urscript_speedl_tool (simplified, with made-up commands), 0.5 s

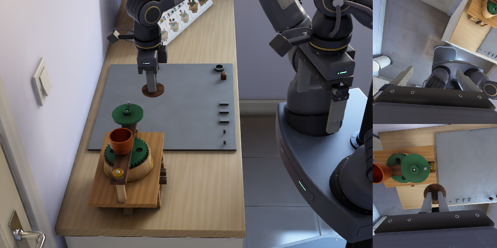R -120 805 1110, 1 100 1, 5 -1 100, 15. L 211 577 720, 0 100 0, -25 0 97, 110. Base. Camera 1070, -2 65 76, 100 4 0

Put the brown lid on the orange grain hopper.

right: speedl(in_tool([0.088, -0.212, -0.038, 0.00, 0.00, 0.00]), a=5)
right: rq_move(255)
left: speedl(in_tool([0.000, -0.001, 0.000, 0.00, 0.00, 0.00]), a=5)
left: rq_move(0)
set_base([0.000, 0.000, 0.000])
